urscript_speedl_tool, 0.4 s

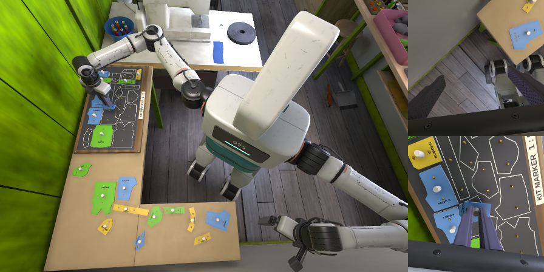R -418 878 551, 0 100 0, 91 0 -42, 12. L 335 759 -35, 0 100 0, -86 0 51, 128. Base. Camera 958, 8 91 40, 100 -9 0

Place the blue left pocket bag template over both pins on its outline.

speedl(in_tool([0.104, -0.029, -0.001, 0.00, 0.02, 1.25]), a=5) # right
rq_move(238) # right
speedl(in_tool([0.000, 0.000, 0.000, 0.00, 0.00, 0.00]), a=5) # left
rq_move(0) # left
set_base([0.000, 0.000, 0.000])
